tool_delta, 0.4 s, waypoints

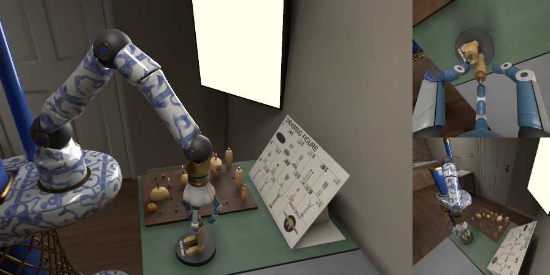R -31 690 722, 0 100 0, 75 0 -67, 48, tips 0 -32 146, 28 16 146, -28 16 146. Base. Camera 828, -1 49 87, 100 2 0

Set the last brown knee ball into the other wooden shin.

R507491465500500498501t500500500i500500500m500500500 B500500500
